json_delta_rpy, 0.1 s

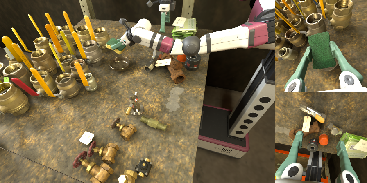R 523 65 238, 0 0 -100, 0 -100 0, 100. L 762 207 174, 81 -8 -58, -10 -99 0, 49. Camera 332 928 677, 28 -61 -74, -94 -34 -8

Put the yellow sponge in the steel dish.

{"right": {"position": {"x": 0.1, "y": -1.0, "z": -8.9}}, "left": {"position": {"x": 0.4, "y": 0.0, "z": -9.0}, "grip": 0.48}}
